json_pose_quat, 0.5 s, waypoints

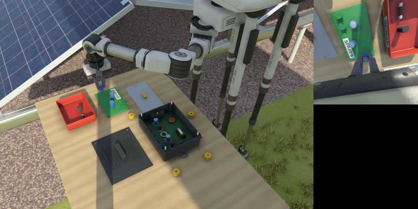R 761 -70 73, 0 0 -100, 100 -3 0, 18. Base. Camera 1036 902 914, -36 -61 -70, -86 51 0
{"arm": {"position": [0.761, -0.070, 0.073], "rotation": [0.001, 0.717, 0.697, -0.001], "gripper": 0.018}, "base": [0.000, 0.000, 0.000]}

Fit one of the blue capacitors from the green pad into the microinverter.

{"arm": {"position": [0.730, 0.019, 0.131], "rotation": [0.000, 0.717, 0.697, -0.001], "gripper": 0.010}}
